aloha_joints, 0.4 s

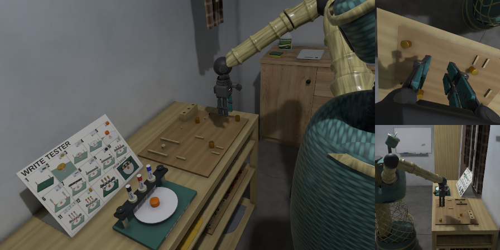R joints 156 51 9 114 -61 -59 27, 627 -445 138, 0 1 -100, -1 100 1, 40. Torso joints 541. Base. Camera 105 595 794, 51 -68 -53, -84 -52 -13
[2.716, 0.882, 0.159, 1.997, -1.073, -1.034, 0.479, 0.36, 0.541, 0.000, 0.000, 0.000]

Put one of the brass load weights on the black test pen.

[2.772, 0.983, 0.041, 1.939, -1.143, -1.056, 0.373, 0.36, 0.543, 0.000, 0.000, 0.000]
